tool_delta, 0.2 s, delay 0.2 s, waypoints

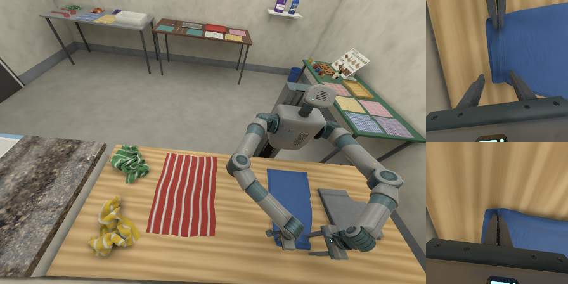R 458 932 126, 24 97 -1, 6 0 100, 3. L 599 908 97, -20 98 1, 6 0 100, 65. Base. Camera 1752, 8 77 63, 99 -11 0

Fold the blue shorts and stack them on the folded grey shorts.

R485504506500500500497 L485504497500501500500 B502489500
